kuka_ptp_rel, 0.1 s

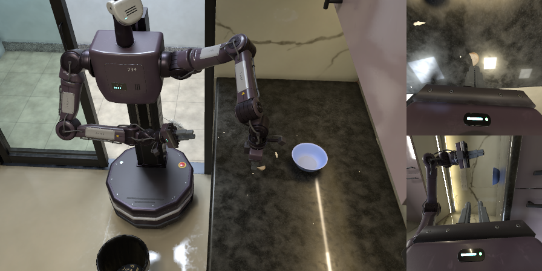R joints 31 13 -89 103 14 10 -59, 281 285 921, 13 95 28, 4 28 -96, 16. L joints -24 125 8 82 -71 34 2, 463 541 953, 5 1 -100, 99 -12 4, 0. Torso joints 625. Camera 1419 399 2140, -68 -4 -73, -6 100 0

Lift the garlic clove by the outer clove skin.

L: PTP_REL {A1 6.24, A2 -0.87, A3 -3.18, A4 6.09, A5 0.24, A6 -2.26, A7 9.20}
L: GRIP(4.5)
